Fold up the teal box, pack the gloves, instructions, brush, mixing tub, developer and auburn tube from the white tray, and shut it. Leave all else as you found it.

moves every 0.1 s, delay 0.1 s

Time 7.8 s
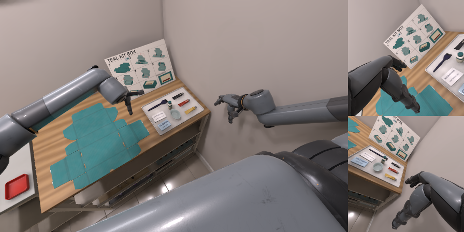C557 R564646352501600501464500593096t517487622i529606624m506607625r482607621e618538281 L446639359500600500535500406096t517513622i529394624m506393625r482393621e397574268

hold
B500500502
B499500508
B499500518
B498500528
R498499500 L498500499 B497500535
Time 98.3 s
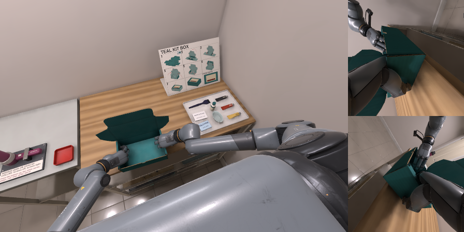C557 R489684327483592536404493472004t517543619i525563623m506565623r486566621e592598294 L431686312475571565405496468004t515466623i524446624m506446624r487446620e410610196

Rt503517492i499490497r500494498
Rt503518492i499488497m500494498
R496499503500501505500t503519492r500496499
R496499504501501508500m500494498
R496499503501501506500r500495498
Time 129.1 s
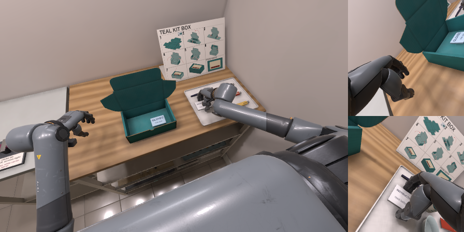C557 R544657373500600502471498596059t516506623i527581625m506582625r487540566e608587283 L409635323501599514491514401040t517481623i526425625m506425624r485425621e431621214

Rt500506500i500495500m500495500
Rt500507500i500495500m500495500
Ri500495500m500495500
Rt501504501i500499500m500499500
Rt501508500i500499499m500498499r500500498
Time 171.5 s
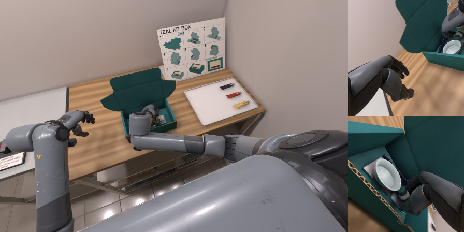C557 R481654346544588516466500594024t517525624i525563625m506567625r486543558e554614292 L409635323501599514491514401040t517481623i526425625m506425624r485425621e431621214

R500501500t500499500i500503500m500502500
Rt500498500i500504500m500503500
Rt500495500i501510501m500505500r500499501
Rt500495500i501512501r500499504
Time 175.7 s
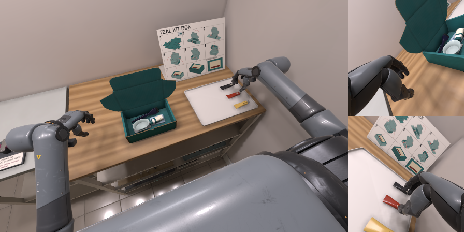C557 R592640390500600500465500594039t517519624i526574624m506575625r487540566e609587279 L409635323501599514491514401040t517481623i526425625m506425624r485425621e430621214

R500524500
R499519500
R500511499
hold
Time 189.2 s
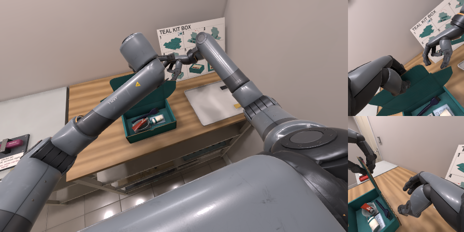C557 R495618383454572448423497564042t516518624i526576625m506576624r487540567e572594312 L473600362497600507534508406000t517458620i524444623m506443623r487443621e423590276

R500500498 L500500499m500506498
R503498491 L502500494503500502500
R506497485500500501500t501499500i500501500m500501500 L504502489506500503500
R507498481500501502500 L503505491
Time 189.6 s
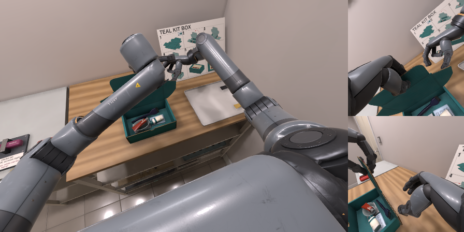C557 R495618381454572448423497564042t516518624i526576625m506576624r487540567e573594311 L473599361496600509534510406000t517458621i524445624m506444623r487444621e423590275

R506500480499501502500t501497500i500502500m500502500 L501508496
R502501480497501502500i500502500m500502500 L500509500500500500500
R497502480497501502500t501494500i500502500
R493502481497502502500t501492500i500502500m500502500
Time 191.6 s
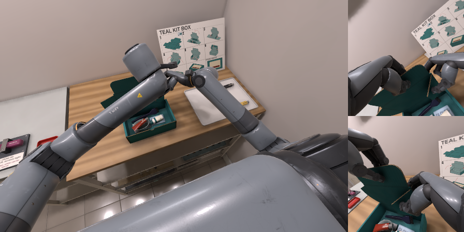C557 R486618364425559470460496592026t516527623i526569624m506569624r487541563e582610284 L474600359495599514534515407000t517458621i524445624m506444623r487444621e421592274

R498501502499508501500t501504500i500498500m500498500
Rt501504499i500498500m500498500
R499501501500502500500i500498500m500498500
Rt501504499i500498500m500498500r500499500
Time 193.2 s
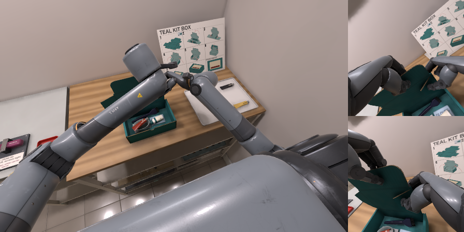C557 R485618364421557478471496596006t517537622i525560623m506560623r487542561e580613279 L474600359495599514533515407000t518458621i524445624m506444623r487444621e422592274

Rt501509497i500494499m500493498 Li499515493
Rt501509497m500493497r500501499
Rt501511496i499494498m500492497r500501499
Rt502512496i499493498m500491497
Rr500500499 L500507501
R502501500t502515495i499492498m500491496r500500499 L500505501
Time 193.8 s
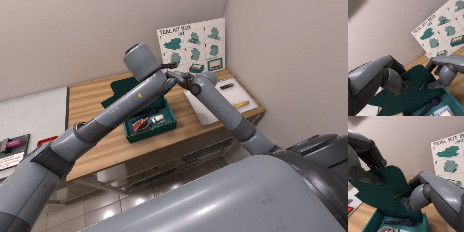C557 R485618364421557478471496596002t517539622i524558624m506559624r486543557e580613279 L474600359495599514533515407000t518458621i524445624m506444623r487444621e422592274

R503502499t501508498i500496499m500495498 L499504502
R503502499t500500499i500500499m500500499r500500501
R505502499t500500499i500500499r500500501
R506502500t500499499i500500499m500500499 L500504501
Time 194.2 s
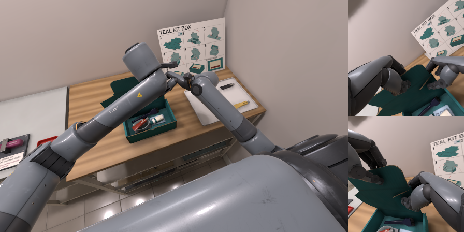C557 R486618363421557478471496595005t517539622i525560624m506561624r486543557e581613278 L474600359495599514533514407000t518458621i524445624m506444623r487444621e422592274

R507502501t500501500i500497499m500497499
R509501501t500501500i500498499m500497499
R513501503t500494500i500503499m500503498r500500501
R518502505t500490501i501506500m500504499r500499504
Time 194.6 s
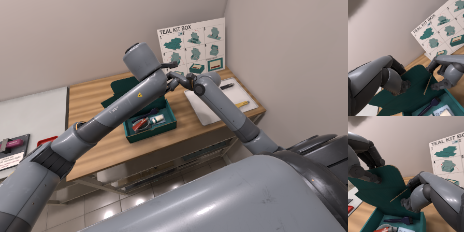C557 R489618363421557478471496595011t516536622i525563624m506564625r486543558e583612278 L475600359495599514533514407000t518458621i524445624m506444623r487444621e422592274

R523501508i500504500m500503499r500499505 Lt502490496i499508497m500503499r500501500
R526499513t500492501i501506500m500504500r500499505 Lt500501500i500501500m500501500r500501500
R526495516t500494500i500505500m500504500r500499504 Li500499500m500499500r500499500
R526488515t500496500i500503500r500499504 Lt500501500i500498500m500498500r500498500
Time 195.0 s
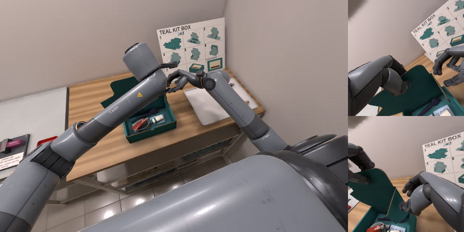C557 R499618368421557478471496595027t516525623i526570624m506569624r487541563e587610278 L474600359495599514533515407000t517460621i524444624m506444624r487444621e422592274

R522484511t500497501i500502501m500503501 Lt500501500i500498500m500497500r500497500
R517485507 Lt500502500i500498500m500497500r500497500
R510488503t500499500 Lt500511501i501490500m500491500r499491500
R504494501 Lt500517502i501485501m500486501r499486500
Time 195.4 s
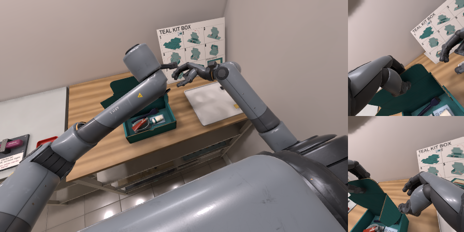C557 R507612371421557478471496595035t516521624i526573625m506573625r487540566e592606279 L474601359495599513534514407005t517462621i525441624m506440623r486440621e422592273

Lt500519502i502484501m500485501
Lm500489501r499489500
R500501500
Li500498500
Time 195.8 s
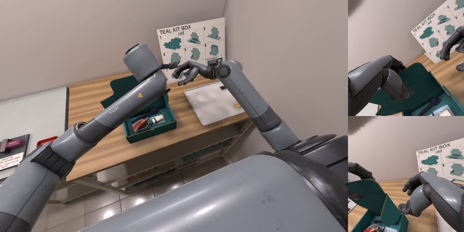C557 R508611371421557478470496595035t516521623i526573625m506573625r487540566e592605280 L474601359495599513534514407040t517481624i526425625m506424625r485425621e422592273

Lt500502500
hold
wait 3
Rt500496501i500505501m500502500r500500501
Rt500486502i501515502m500510501r500498513
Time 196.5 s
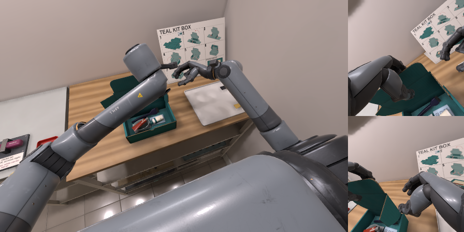C557 R508611371421557478470496595035t516521623i526573625m506573625r487540566e592605280 L474601359495599513534514407044t517484624i526423625m506423625r485423621e422592274

Rt500475500i502526500m500522501r500513540
Rt501473498i503526498m500524501r497544552
Rt501479497m500523499r495561539
Ri501508497m500515498r496549515
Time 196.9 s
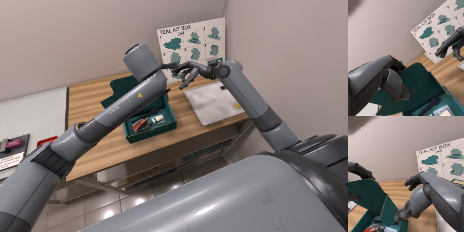C557 R508611371421557478470496595087t517495624i529601625m506596626r486565616e592605280 L474601359495599513534514407044t517484624i526423625m506423625r485423621e422592274

Ri500503499r498527500
Rm500503499r499513498
Rt500502501i500499501m500498500r500504499 L498499500
R498497499502500496500t500503501i500496501m500499500 L491496501
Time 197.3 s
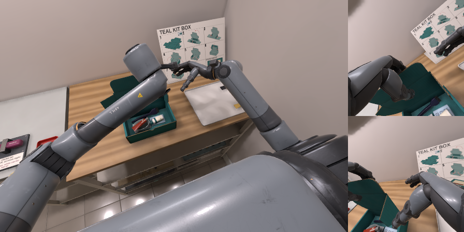C557 R508611371421557478470496595096t517488622i529606623m506607624r482605621e592605280 L474601359495599513534514407044t517484624i526423625m506423625r485423621e422592274

R496494499504500491500t500501500i500495501m500498500 L483493501
R495492499504500489500t500503501i500497501r500497500 L475493498
R494492498504500489500t500510502i500494501m500496500r500495500 L469495493
R494493498505500489500t500505501i500497500m500498500r500499500 L463497488e475503482
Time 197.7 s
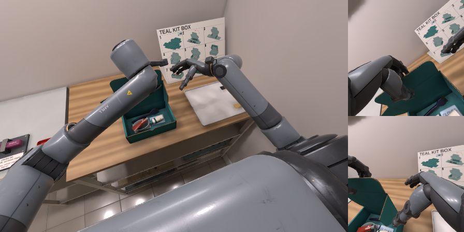C557 R507609371429568481470495595096t517491623i529601625m506605624r482603621e593603282 L466598359495599513534514407044t517484624i526423625m506423625r485423621e418592272

R495493498505500489500t500505500i500496500m500495500r500496500 L458498484e472503477
R495493498504500489500m500495500r500496500 L455499482e472504472
R494492499504500490500t499503500i500496500m500495500 L454499482e473503469
R494492499505500490500t499503500m500495500r500496500 L456500482
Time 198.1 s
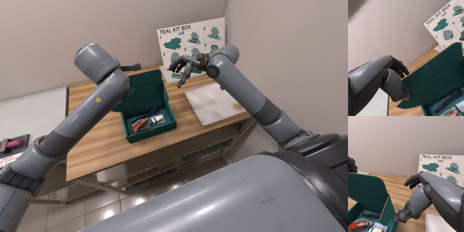C557 R505606371441580486469494595083t517498624i528596625m506599624r483598621e594600287 L447597352495599513534514407044t517484624i526423625m506423625r485423621e406594262

R494493498505500489500t500505500i500497500m500495500r500496500 L458500485
R495494498504500489500i500497500m500495500r500496500 L464502492499502497500
R495494499504500489500t500504500i500497500m500495500r500496500 L470505500499505493500
R494494499504500489500t500504500i500497500m500495500r500496500 L475508508499508489500
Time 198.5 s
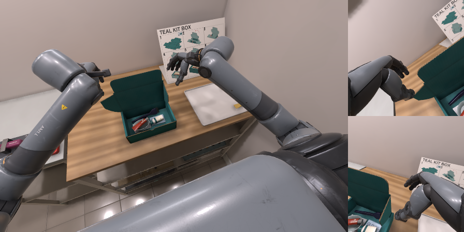C557 R503603371455589492469493595073t517503624i528592625m506593624r483593621e594597292 L430598347499599513532512406044t517484624i526423625m506423625r485423621e397595249

R494493499504500489500t500504500i500497500m500495500r500496500 L479509513499509487500
R494493499505500489500t500504500i500496500m500495500r500496500 L480510515500510487500
R494494498505500490500t500504500m500495500r500496500 L481510515500510486500
R493494498504500490500t500504500i500496500m500495500r500496500 L483511514500509486500
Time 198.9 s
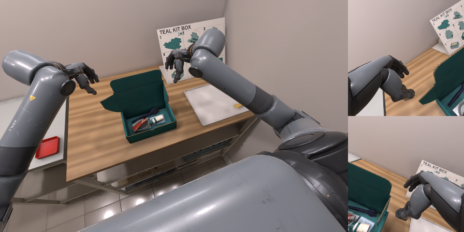C557 R501601370471596498468492594064t517507624i527588625m506587624r484588621e592594299 L421602353520597510519506402044t517484624i526423625m506423625r485423621e395595244

R492494498504500489500i500496500m500495500r500496500 L487511513500509486500t500499500m500501500r500501500
R491494498504500489500t500504500i500496500m500495500r500495500 L492513510499510486500
R489494497504499490500i500496500m500495500r500495500 L498514507499510486500
R486495495504499491500t500504500i500496500m500495500r500495500 L505515504500509486500
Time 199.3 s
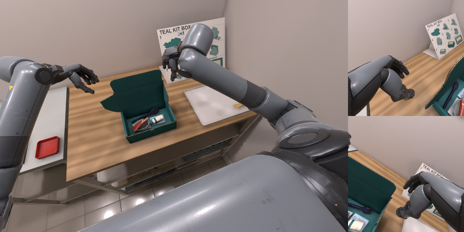C557 R498598370486599504466491594054t517511624i527583625m506581624r484583621e588590306 L417607357542591504505502400043t517483624i526423625m506424625r485423621e395594245

R482496493504500492500t500503500i500496500m500495500r500495500 L510517502500509486500
R474498490502500495500t500504500i500495500r500495500 L513519500499510486500
R466500487501500497500t500504500i500495500m500496500r500495500e473499516 L514518500499510486500i500501500
R459501484t500504500i499494500r500496500e468500515 L512515500500508488500
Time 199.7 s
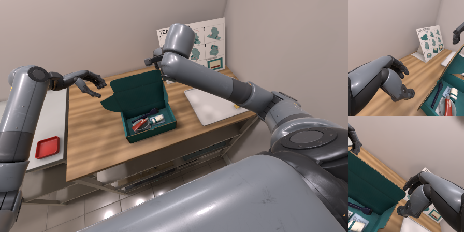C557 R489597366496600509465491593045t517515624i526578625m506575624r485577621e580588313 L423615358561579496491502400043t517483624i526423625m506424625r485424621e398596248

R456501482t500504500i499494500m500496500r500495500e463502513 L510512500500506491500
R459501483t500504500e465502510 L506507499500503495500
R466501485t500505500i500495500m500495500r500495500
R474501489t500505500
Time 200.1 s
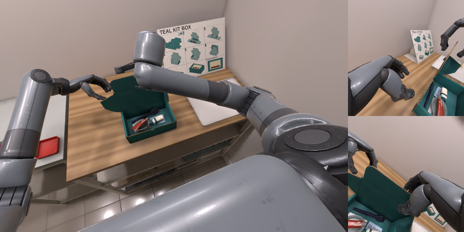C557 R471598360497600509465491593034t517520624i526571625m506571624r485571621e565588319 L427619358569572491484503401042t517483624i526424625m506424625r485424621e402598250

R480501491t499505500i500495500m500495500r500495500
R484501493t499505500
R484501494t500505500i500495500m500495500r500495500
R485501494t500505500
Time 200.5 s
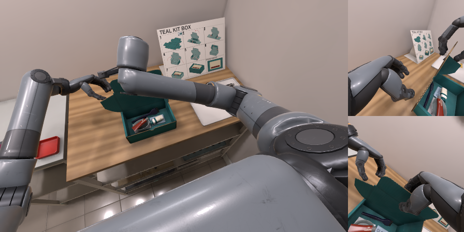C557 R462598356497600509465491593023t517526624i525566625m506566624r486566621e556589320 L427619358569572491484503401042t517483624i526424625m506424625r485424621e401598250

R486500494t500504499i500496499m500499500
R492500497t501512497i499492498m500497499
Rt500502500i500499500m500499500
Ri500502500
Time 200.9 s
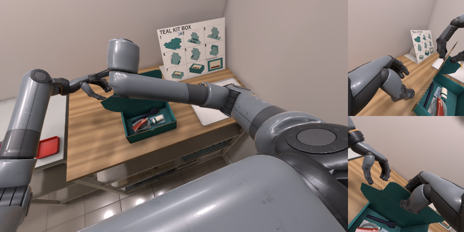C557 R457599354497600509465491593009t517535622i525559624m506562624r486563621e551589321 L427619358569572491484503401042t517483624i526424625m506424625r485424621e402598251

Rt500497502i500500501m500499501r500496500
Rt500503500i500496500m500495500r501494500
Rt500505500r501494500
Rt500506500i499495500m500494500r501494500
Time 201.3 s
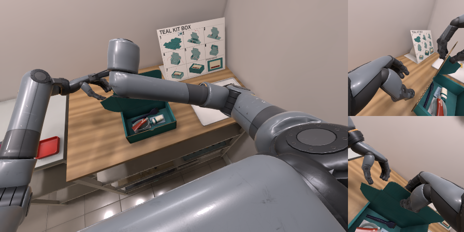C557 R457599355497600509465491593008t517534624i525558625m506559625r486559621e550589321 L427619358569572491484503401042t517483624i526424625m506424625r485424621e401598250

Rt500505500i500495500m500495500r501494500
Rt500505500i500495500m500495500
Rt500505498i500497499m500499499r500497499
Rt502516494i499493497m500497498r500496498
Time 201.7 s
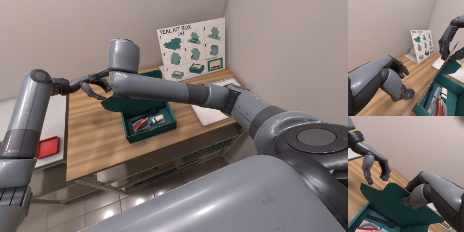C557 R457598355497600509465491593000t517537624i524554625m506554625r487554622e551589321 L427619358569572491484503401042t517483624i526424625m506424625r485424621e401598250

Rt503525488i499488494m500494496r500495498
Rt504528487i499486493m500493496
Ri499485493m500492496
Ri499484493
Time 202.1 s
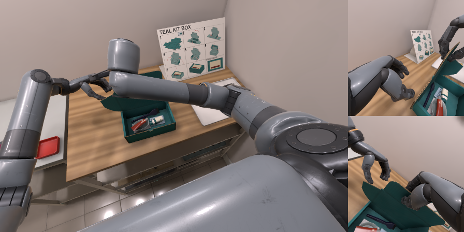C557 R457599355497600509465491593000t517540623i524554624m506554624r487553621e551589320 L427619358569572491484503401042t517483624i526424625m506424625r485424621e401598250

hold
Rm500493497
R500498499
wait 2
R500499500
hold
R501500497501500501500 L501500499500502500500
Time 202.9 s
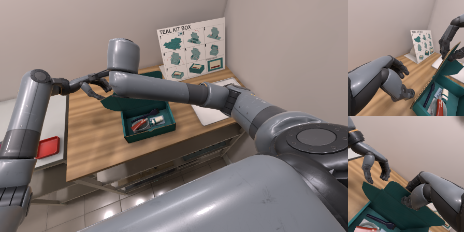C557 R457598354497600509465491593000t517540623i524554624m506553624r487552621e550589321 L427619358569572491484503401042t517483624i526424625m506424625r485424621e401598250

R502500492504500502500 L504499497500506500500
R503503491505500501500 L507498492500506499500t500501500i500499500m500499500r500499500
R502507495 L508499486
R500507498 L509501482500500498500t500502500i500498500m500498500r500498500
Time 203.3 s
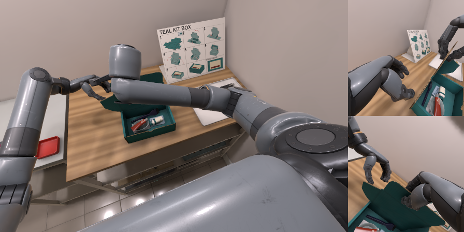C557 R458599352495599513465486593000t517540623i524554624m506553624r487552621e552590320 L428618356569571487478503403042t517483624i526424625m506424625r485424621e401597251

R500507499500500500500 L511502483500499497500t500502500
L515502486499498497500t501505500i500497500m500497500r500497500
L519502490499498497500t501506500m500498500
L521501494499497496500i500499500m500499500r500499500
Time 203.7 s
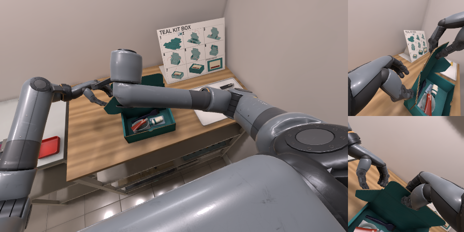C557 R458599352495599515465484592000t517540623i524554624m506553624r487552621e553590320 L433619349571569488480504402044t515483623i526422625m506421625r485421621e402602244

L521501497499495496500t502504501m500501500r500501500
L519501499499493496500t502499501i500501500r500503500
L515501501500491496500t502490499i500505499m500502499r500503500
L511502503500491497500t503482498i499509499m500504499r500505500
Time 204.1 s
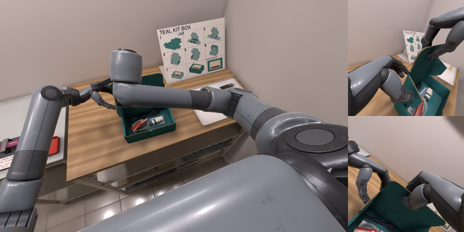C557 R458599352495599515465484592000t517540623i524554624m506553624r487552621e553590320 L441619347575566492487504401049t515487624i526421625m506421625r485421621e404606239

L508501503500491497500t503482497i499508499m500504499
L505501504500490497500t502492499i500502500m500501500
Rr500495498 L503500504500490498500t501497500i500501500m500503500r500505500
L502500504500491498500r500505500
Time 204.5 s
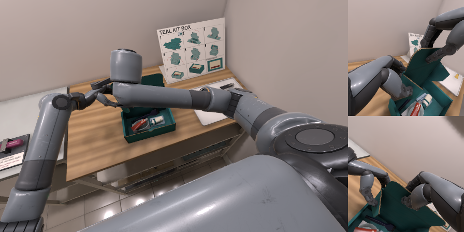C557 R458599352495599515466484592000t517540623i524554624m506553624r487552621e553590320 L445619348578562503501504400031t517474622i526429624m506425624r485426621e408610234

L502500503501491498500t501498500
L503501503501491498500t501496500i500501500m500502500r500503500
L503501503500491498500t501495499i500502500m500502500e507506492
L502500503500491498500t501494499i500503500m500502500r500502500
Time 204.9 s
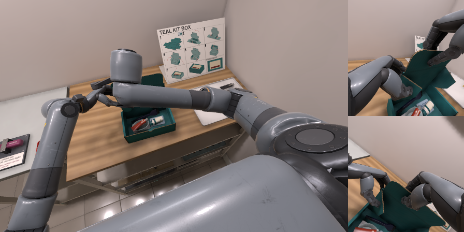C557 R458599352495599515465484592000t517540623i524554624m506553624r487552621e553590320 L445619349579560514514504401030t516475623i526430624m506427624r485431621e411613230

L502500503501491498500t501493499i500503500m500503500r500502500
L502500504501491498500t501493499i500504500
L501501504501491499500t502492499i500504500m500503500r500502500
L501500503500493499500t502492498i500504499m500503500r500502500
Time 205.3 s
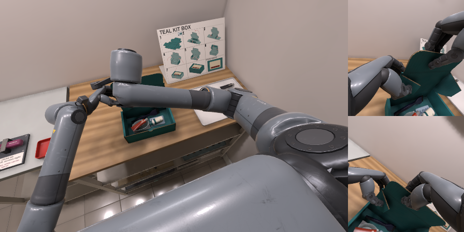C557 R458599352495599515465484592000t517540623i524554624m506553624r487552621e553590320 L446619350578558525527504404022t516470622i525433624m506431624r486433621e415615227

L500500502500496499500t502491498i500505499m500504500r500503500
Lt502491498i500505499m500504500r500503500
Lt501491497i500504499m500503499
Lt502489497i500504499m500504499r500503500
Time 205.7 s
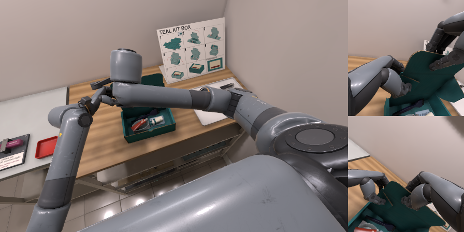C557 R458599352495599515465484592000t517540623i524554624m506553624r487552621e553590320 L446619350576557530534504406012t517465622i525439623m506435624r486436621e418617226

Lt502488496i500504499
hold
Lt502487496i500504499m500503500r500502500
Lt502486496i500504499
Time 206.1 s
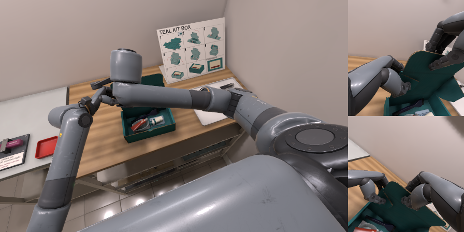C557 R458599352495599515465484592000t517540623i524554624m506553624r487552621e553590320 L446619350577557530534504406005t517462621i524443622m506439623r486439621e418617226

Lt502485495i500505499m500503500r500502500
Lt503484494i499507498m500503499r500505498
Lt503482493i499508497m500504499
Lt504481493i499509497
R500505500 L499500502t504480492i499509497m500504499
R500503500 L499500501t504478491i499510497
R499502500 L498501500t502489496i500505498m500502499r500502499
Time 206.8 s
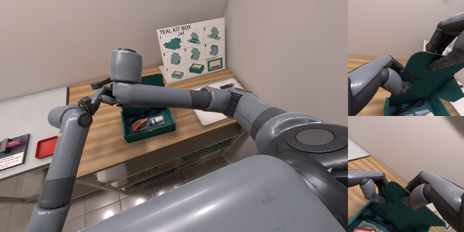C557 R458599352495599515465484592000t517540623i524554624m506553624r487552621e553590320 L446619350577557530534504406002t516461622i524444623m506441623r486440621e418617226

L498501498t500501500i500500499m500500499r500501500
L497501497m500500499r500500499
L496501497t500501500i500499500m500499500r500499500
R500502500 L494501496i500501500r500500499
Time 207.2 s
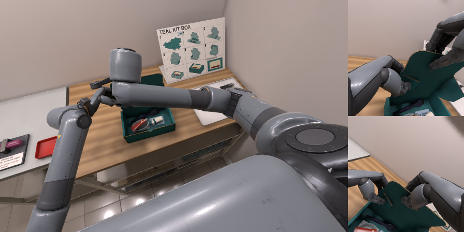C557 R458599352495599515465484592000t517540623i524554624m506553624r487552621e552590319 L446619349577557530534504406006t516464622i525442623m506440623r486439621e418617224

L492501495t500499499i500500499r500499500
L489501495t500505500i500495500m500495500r499495500
L484500494t500509500i501491500m500492500r499494499
Rt502514495i499492497m500497499r500498499 L479500494t501509500i501491501r499494499
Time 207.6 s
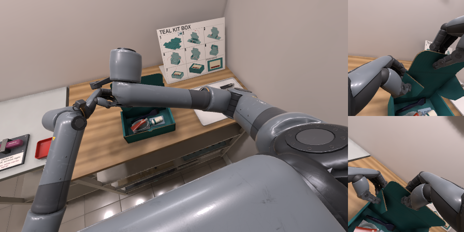C557 R458599352495599515465484592000t517540623i524554624m506553624r487552621e552590319 L442619347576557530534504406014t516468623i525438623m506436624r486435621e417616222

Rt500499500i500499500m500499500r500499500 L475500496500501500500t501508500r500496500
Ri500501500m500501500r500501500 L475504501499503501500t501504501i500498501
Rt500499500i500502500m500502500r500502500 L478508508499505501500m500499501
Rt500499500i500502500m500503500r500503500 L482514516499509501500t500500501
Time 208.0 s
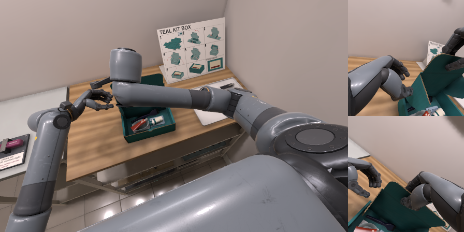C557 R458599352495599515465484593001t517538623i524555625m506554624r487553621e553590320 L432620347577558527531504405030t517477623i526430624m506431624r485430621e411614222

Rt500498500i500503500m500503500r500503500 L485520524499513502500
Rt500491500i501509500m500508500r499508499 L488524528499515503500
Rt500486500i502516499m500513500r499512500 L492525527499515503500
R500499502t500487500i501513500m500513500r499516500e501496502 L501524522499516502500t500499500m500501500
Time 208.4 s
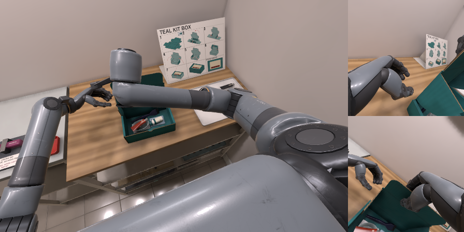C557 R458599352495599514465485593012t517533623i525562625m506561624r486559621e553590319 L426629356579560511511503401030t517477624i526431625m506430625r485430621e405607235

R499497504m500509500r499510500 L511523517499516502500
R499491505t500496500i500502500r499506500 L520524514499515503500
R499484504 L527526512498516504500
R499478503m500501500 L529525511498516503500
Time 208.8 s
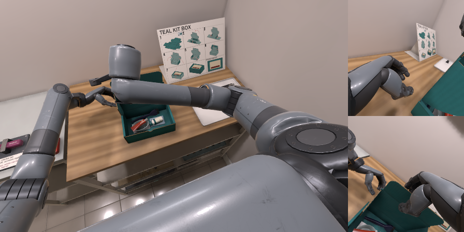C557 R457597354495599514465485593033t517522623i526572625m506572624r485572621e552589320 L433640363578562490486502401029t517476624i526431625m506431625r485430621e408600255

R499474503t500499500r500501500 L529523510499514503500
R499476500500501500500t500498500i500501500m500502500r500502500 L527518506500510502500
R498482493501502501500 L525510500500505501500
R497489486503504501500t500497500i500503500m500502500r500502500 L522505496500502501500
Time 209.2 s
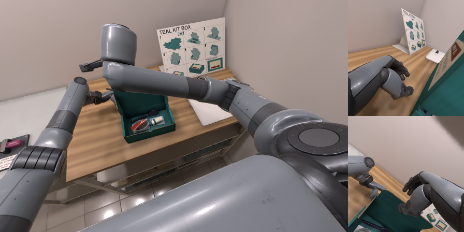C557 R457587354495599514466485593035t517521623i526573624m506573624r485573621e548585322 L445648365573564475467500405029t517476624i526431625m506431625r485430621e418591272

R497493482503505501500 L519502495
R497496485502504501500m500501500r500501500 L514501497
hold
R500500499 L502501500
